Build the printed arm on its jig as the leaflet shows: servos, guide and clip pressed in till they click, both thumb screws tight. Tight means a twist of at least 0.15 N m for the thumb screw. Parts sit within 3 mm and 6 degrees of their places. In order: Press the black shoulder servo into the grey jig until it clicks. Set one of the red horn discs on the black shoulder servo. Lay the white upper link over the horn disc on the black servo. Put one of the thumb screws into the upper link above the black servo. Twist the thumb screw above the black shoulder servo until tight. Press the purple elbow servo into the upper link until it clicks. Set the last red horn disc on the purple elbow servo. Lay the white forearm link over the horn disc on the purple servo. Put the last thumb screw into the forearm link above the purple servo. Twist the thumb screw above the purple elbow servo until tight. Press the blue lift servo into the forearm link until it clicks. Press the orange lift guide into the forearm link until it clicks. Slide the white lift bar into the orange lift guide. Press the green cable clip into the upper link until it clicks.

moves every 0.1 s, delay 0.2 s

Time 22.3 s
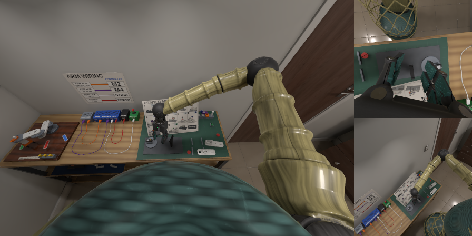C553 R477678341489597478410500543054e595568354 E504552

R536503490491515505500e558517476
R535506491491515506500
R534510492492515507497
R532514492493515507500
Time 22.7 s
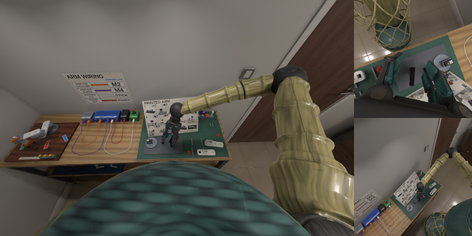C553 R493678337475592470422500563057e619575343 E504552

R529519493493515507500
R527522494493515508500
R526525495494515509500
R526528496494515509500
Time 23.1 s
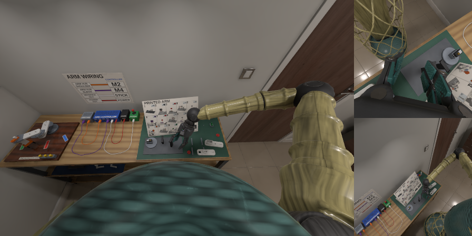C553 R507685333458585468439500579054e640585329 E504552

R525531496495515509500
R523532496496515509500
R518530497497512507500
R513525498498508505500
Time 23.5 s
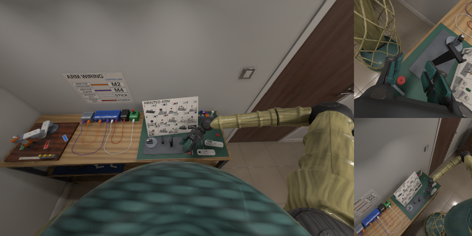C553 R518698331440575473459500591054e654598312 E504552

R506514500
R501505500
hold
hold
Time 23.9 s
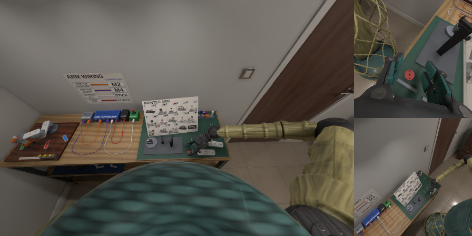C553 R522706331433570477468500595054e657603306 E504552

hold
hold
R498506499500500500487
R497512498500500499486
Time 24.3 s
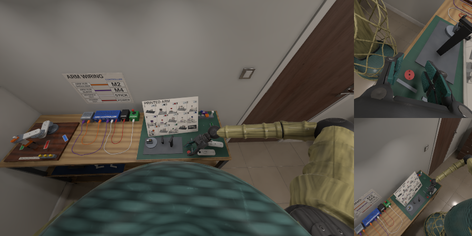C553 R522706331433570477468500595054e657603306 E504552

R498514499
R499511500
R500506500
hold
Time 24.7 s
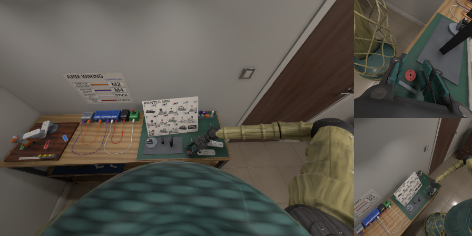C553 R522711330433571477468501595040e655606307 E504552

R500500500
R500500500500500500460
hold
hold
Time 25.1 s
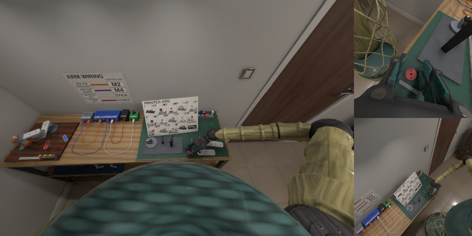C553 R522712330433571477468500595040e655606307 E504552

hold
hold
hold
R496488501
R492475502500502500500
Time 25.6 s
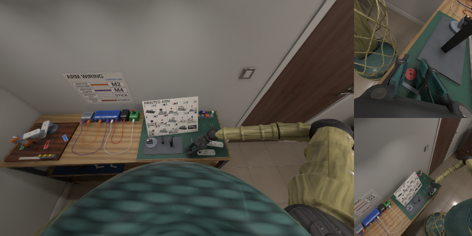C553 R522712330433571477468500595025e655606307 E504552

R484466506500504500500
R476462509500506500500
R470461510500507499500
R468463510500508500500
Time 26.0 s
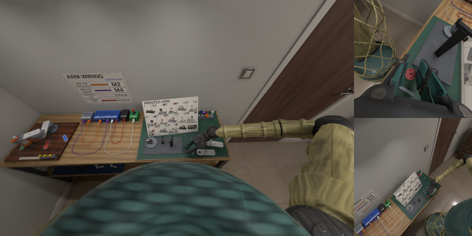C553 R517701332432571480472500596025e654598311 E504552

R466464511500509500500e482475524
R465466511500509500500e478475526
R462471511500509500500e474481527
R459477512500509500500e474491525
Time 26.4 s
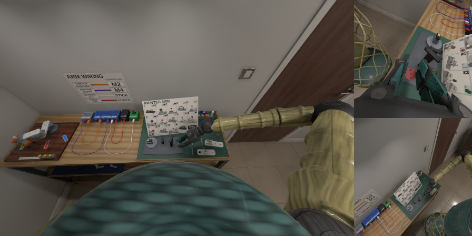C553 R503685337431572489484501599025e646587322 E504552

R455487513500510500500e471510523
R454497514500510501500e470528519
R453508512500510501500e470544515
R454513511501510500500
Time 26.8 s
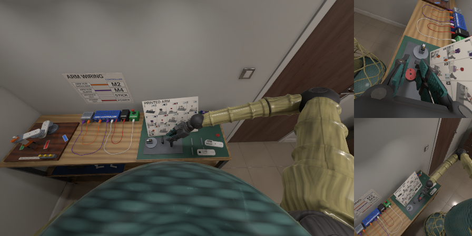C553 R485677343431572498498501600026e633589333 E504552

R454517510501510500500
R455519510501510500500
R457522509501510500500e465554502
R462524508501509500500e467551498
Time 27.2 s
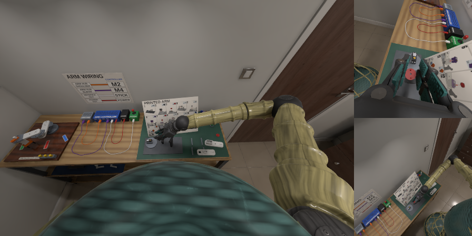C553 R464683347431572508512501599025e617608339 E504552

R474524505501506501500
R486521502500504501500
R495513501500502500500
hold
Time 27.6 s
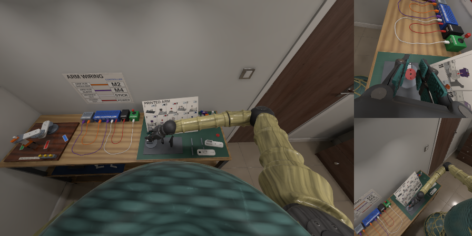C553 R450692350432572515522500597025e607625338 E504552

hold
hold
R499502499501501500500
R498504499502501500500
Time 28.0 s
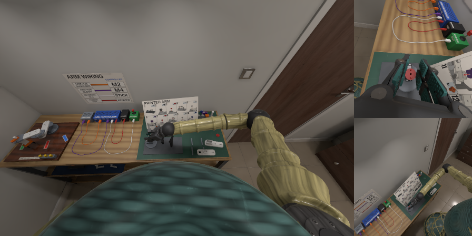C553 R449694351432572516523500597025e606626338 E504552

R499504499
R500503500
R500503500
hold
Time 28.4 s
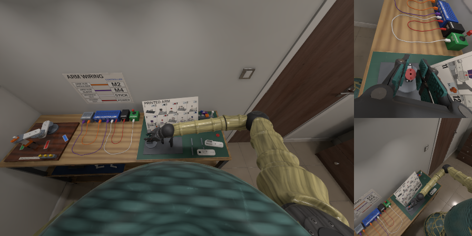C553 R449696351432571518524498597025e606628337 E504552

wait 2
R500501500
R499503500500501501500
R499503499
R500503499501500500500
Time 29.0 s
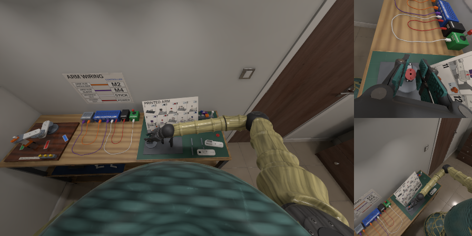C553 R449696351432571518524498597025e606629337 E504552

hold
hold
hold
R500501500
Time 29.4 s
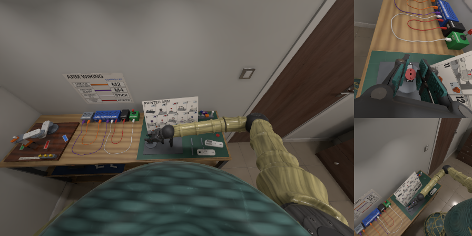C553 R449697351432571519525498597025e606630336 E504552

R500503500
hold
hold
R500501500500500500515
R500501500500500500512
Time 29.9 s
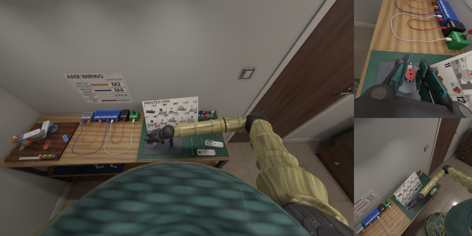C553 R449698351432571519525498597025e606630336 E504552

hold
hold
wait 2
R502486501500502500500
R507473501500505500500
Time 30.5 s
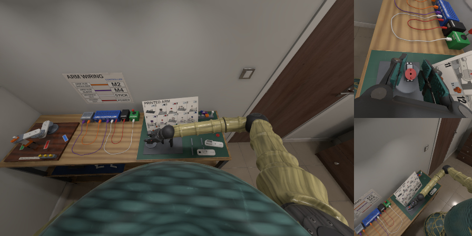C553 R449698351432571519525498597038e606631336 E504552

R515473501499511499500
R522481501499516499500e518517482
R527487502500519499500
R528489502500520499500
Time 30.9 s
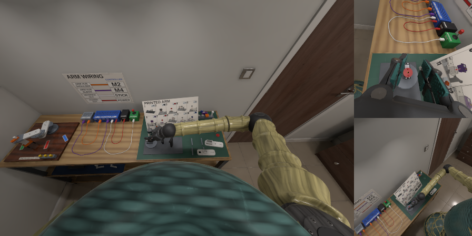C553 R454689351435572526536498593038e612632332 E504552

R527490502500520500500
R526492502500519500500
R527492502499519499500
R527492502499520499506e506514486
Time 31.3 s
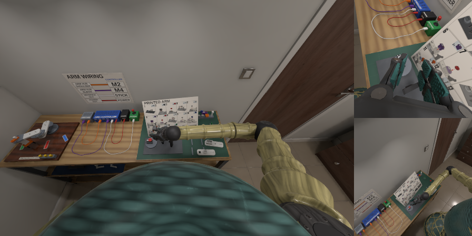C553 R466684352446572543561499579038e618639324 E504552

R527493502499520499500e505514486
R527494501499520499506e504513488
R527493501500520499500
R527494501500520499500
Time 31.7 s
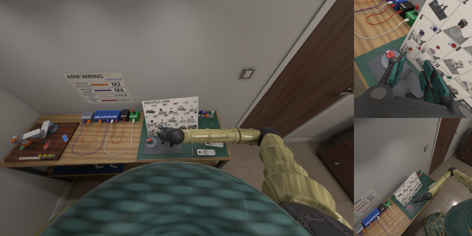C553 R478680353461573555581499558047e621644318 E504552

R527495501499519499500
R528496500499519499500
R528497499499520499500e500511491
R528498499499520499505e499512490
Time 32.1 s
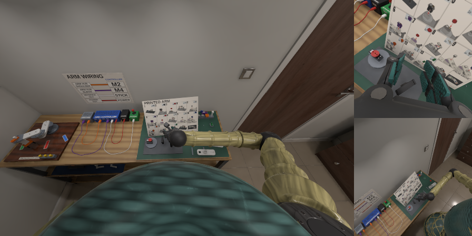C553 R490677353478575563594500533049e623647315 E504552

R528501499499520499500e499511491
R528503500499520499510e500510491
R528505499499520500500e500511490
R528505499499520500500e501511489
